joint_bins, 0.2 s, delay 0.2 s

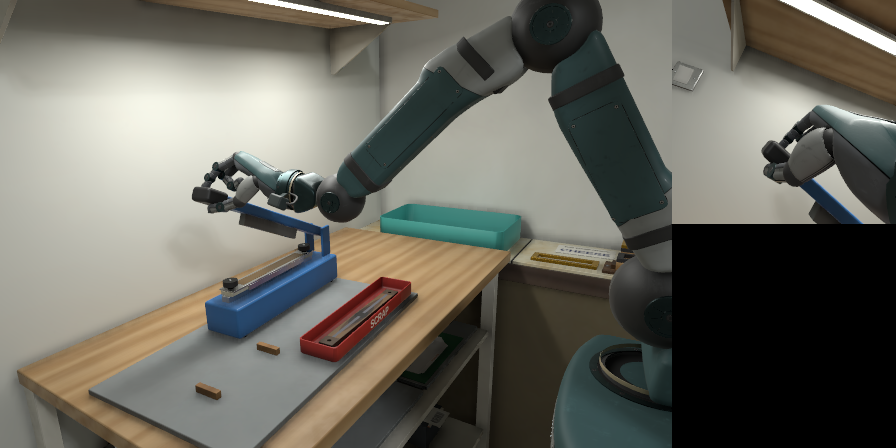R joints -4 19 115 -49 23, 716 78 276, 82 30 -48, 56 -27 79, 18, tips 18 23 125, 16 66 125, 7 45 63. Torso joints 486. Base. Camera 100 649 435, 52 -81 -26, -85 -53 -4

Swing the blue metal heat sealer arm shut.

124 147 130 107 102 6 128 128 128 128 128 128 128 128 128 128 128 128 128
